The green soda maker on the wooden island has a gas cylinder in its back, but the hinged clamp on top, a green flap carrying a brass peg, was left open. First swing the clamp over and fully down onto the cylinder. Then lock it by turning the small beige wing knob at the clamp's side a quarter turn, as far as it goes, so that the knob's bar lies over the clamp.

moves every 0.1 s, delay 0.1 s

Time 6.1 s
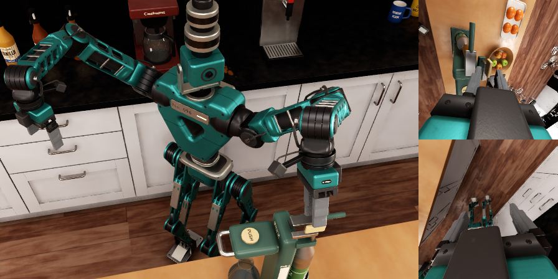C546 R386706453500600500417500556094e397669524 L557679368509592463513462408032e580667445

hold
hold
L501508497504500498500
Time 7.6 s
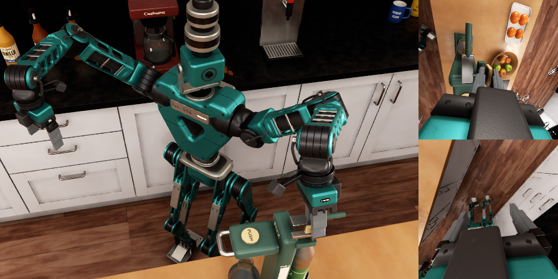C546 R387706453500600500417500556094e397669524 L558686365513595471512469406018e577668441

hold
L500500499500500500497
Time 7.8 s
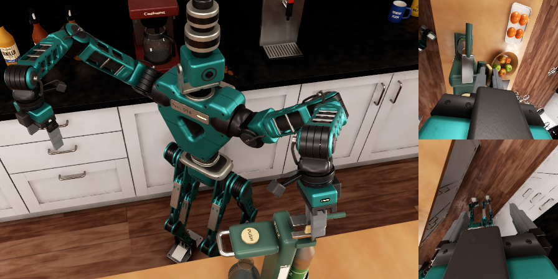C546 R387706453500600500417500556094e397669524 L558686365513595471512469406015e577668441

hold
L500500499500500500497
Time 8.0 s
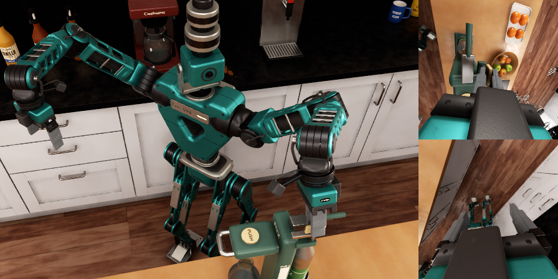C546 R387706454500600500417500556094e397669524 L558686365513595471512469406014e577668441

L500500499500501500500
L500500499500507498497
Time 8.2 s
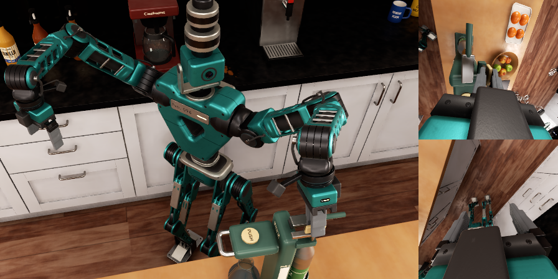C546 R387706454500600500417500556094e397669524 L558686365513595471512470405014e577668441

L500499499501515496500
L500499499501520495500
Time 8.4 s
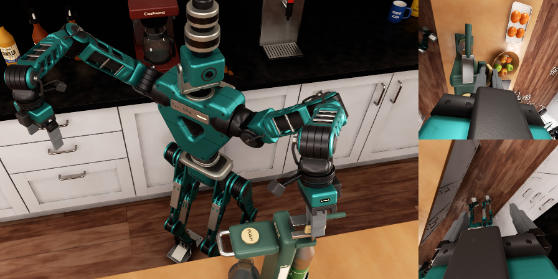C546 R387706454500600500417500556094e397669524 L558686365512595471508470405014e577668440

L500499499501523494500
L500499499501524493497
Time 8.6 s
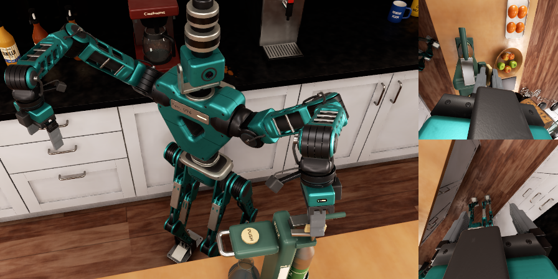C546 R387706453500600500417500556094e397669524 L558685365511595471492472404014e578668440

L500499499501524492497
L500500499500524492497
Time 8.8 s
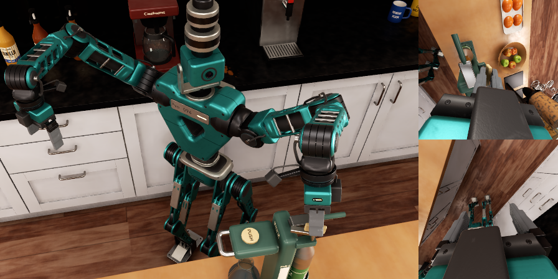C546 R387706454500600500417500556094e397669524 L558685365511595470473474407014e578669440

L500500499499523492497
L500500499499523492497
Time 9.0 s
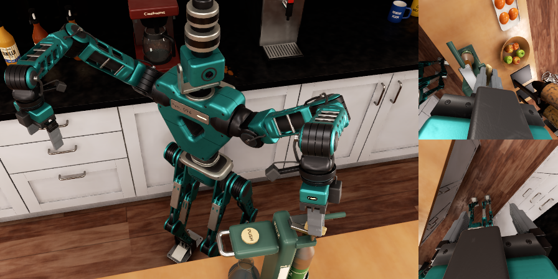C546 R387706454500600500417500556094e397669524 L558685365511594468455476414013e579669440

L500500499499524492497
L500500499499524493500
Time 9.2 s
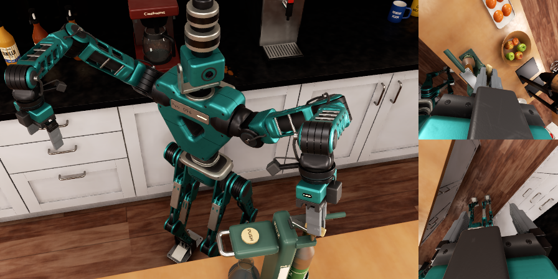C546 R387706454500600500417500556094e397669524 L558685365511593466439479424012e581670441

L500500499498524493500
L500500499497524494497
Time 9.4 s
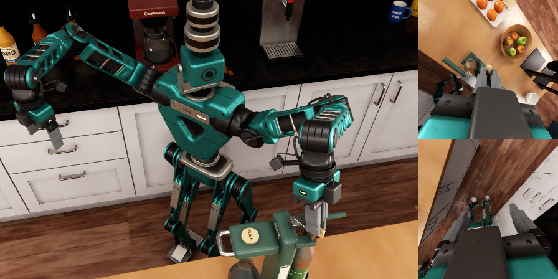C546 R387706454500600500417500556094e397669524 L558685365509593464424483437011e582671441

L500500498496524495500
L500500498495524496500e515514500
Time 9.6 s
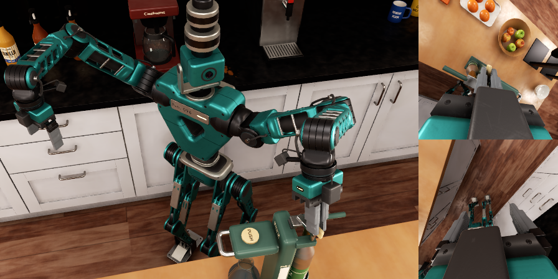C546 R387706454500600500417500556094e397669524 L558684365507592460413486453011e584673442

L500500498495523497500
L500500498496518498500
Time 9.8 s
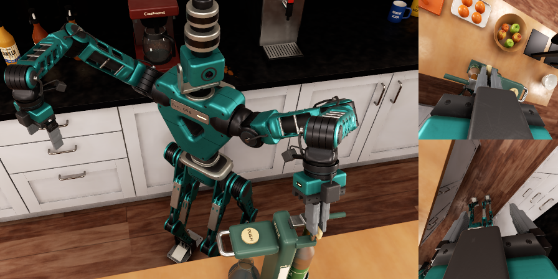C546 R386706454500600500417500556094e397669524 L558684365502590457405488470010e588675442

L500501499496512499500
L500501499497506500500
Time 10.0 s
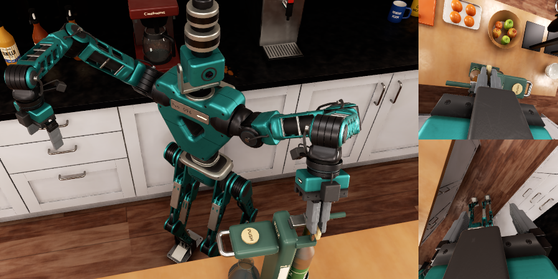C546 R387706454500600500417500556094e397669524 L558684365497589454402489485010e590678442

L501501499
hold
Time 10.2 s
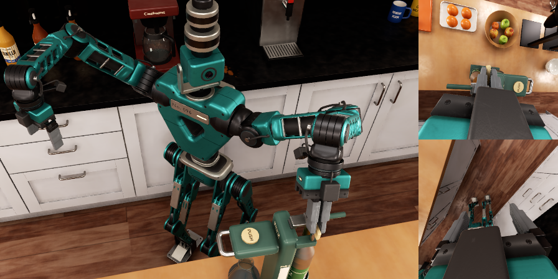C546 R386706453500600500417500556094e397669524 L558684365495588452401489490010e591679442

L501501499500500500500
hold
L501501499500500501522
hold
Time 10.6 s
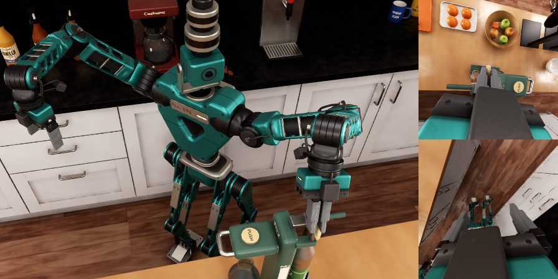C546 R386706454500600500417500556094e397669524 L558684365495588453401490490010e591679442

L501500499
L500497500
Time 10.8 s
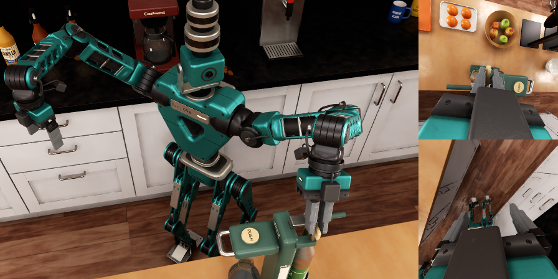C546 R387706453500600500417500556094e397669524 L558684364495588453401489490022e591679442

L499496501499500500512
L501491500497500500500
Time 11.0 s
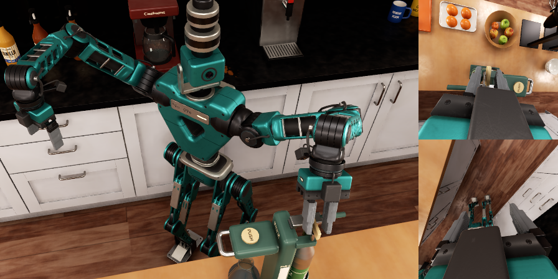C546 R387706453500600500417500556094e397669524 L558684364494588453401489490032e591679442

L503484499494500500540
L504472501491499500540
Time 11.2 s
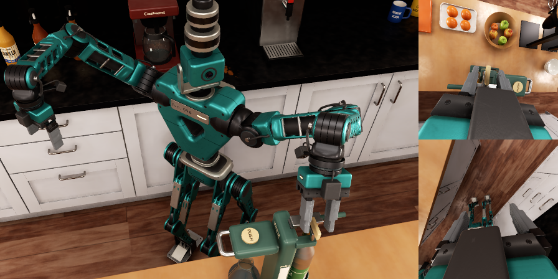C546 R387706453500600500417500556094e397669524 L558682364495587451401488491043e591678442

L506463503489498500540
L507459504489498500534
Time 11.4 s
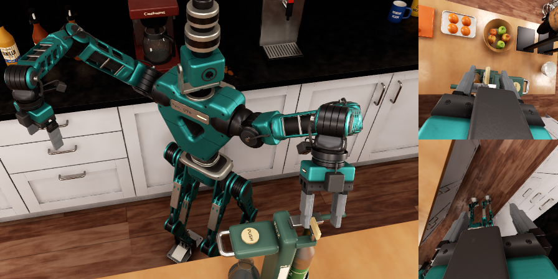C546 R387706453500600500417500556094e397669524 L559676364495583445401488491060e591677444

L507460504490498500500
L506467503492498500500
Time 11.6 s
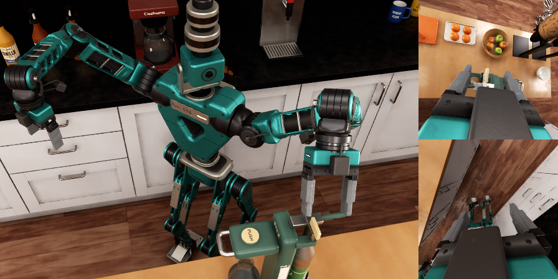C546 R387706454500600500417500556094e397669524 L561667365495578438401487491078e590674446

L505475502494499500500
L503486501496500500500
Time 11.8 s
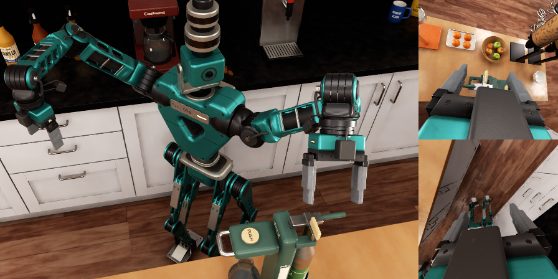C546 R387706453500600500417500556094e397669524 L562659366496574433402486490094e588671448

hold
hold
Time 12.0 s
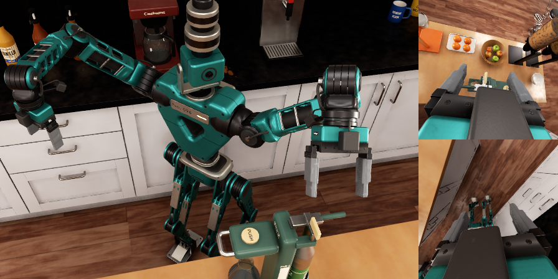C546 R387706453500600500417500556094e397669524 L563656366496572431402486490094e587670449

hold
hold
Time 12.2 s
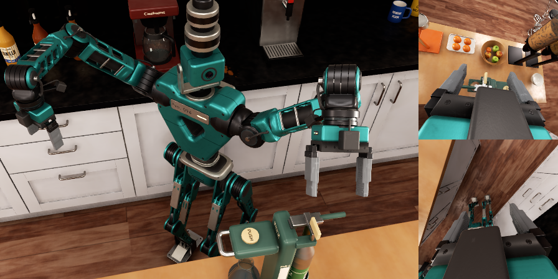C546 R387706453500600500417500556094e397669524 L563656366496572430402486490094e587670449

hold
hold
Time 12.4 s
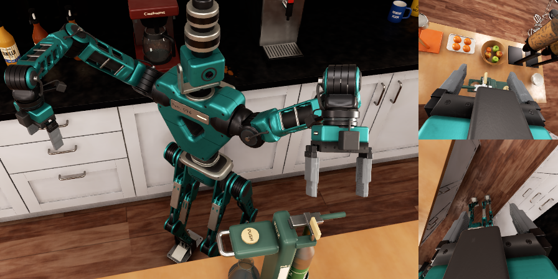C546 R387706453500600500417500556094e397669524 L563656366496572430402486490094e587670449

hold
hold
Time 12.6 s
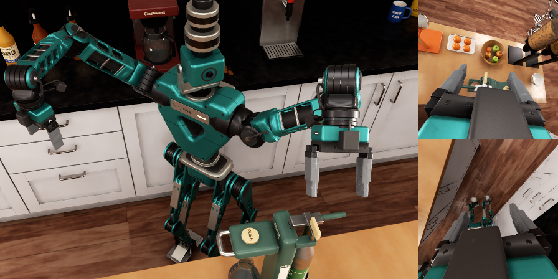C546 R387706453500600500417500556094e397669524 L563656366496572430402486490094e587670449

hold
hold
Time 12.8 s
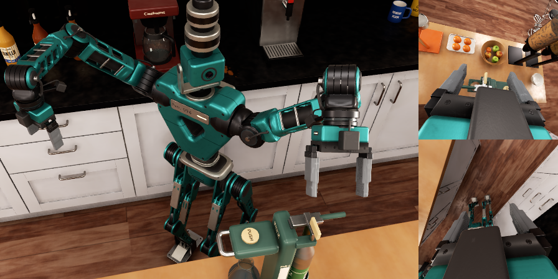C546 R387706453500600500417500556094e397669524 L563656366496572430402486490094e587670449

done
